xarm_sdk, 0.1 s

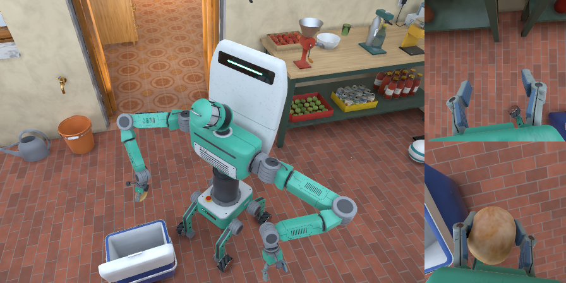R 366 -424 368, 13 -22 -97, -86 -50 0, 65. L 318 555 606, 18 40 -90, 91 -41 0, 90. Base. Camera 939 756 1969, -54 -50 -68, -67 74 -1
right.set_servo_cartesian([365.7, -424.3, 368.4, 180.0, -15.0, -59.8])
right.set_gripper_position(479)
left.set_servo_cartesian([317.6, 554.7, 605.8, 179.7, -26.1, 66.0])
left.set_gripper_position(663)
base.move(0.0, 0.0, 0.0)

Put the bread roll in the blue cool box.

right.set_servo_cartesian([365.6, -424.2, 368.7, 180.1, -15.1, -59.8])
right.set_gripper_position(476)
left.set_servo_cartesian([317.8, 554.5, 605.9, 179.9, -26.2, 66.0])
base.move(0.9, -1.0, 6.4)
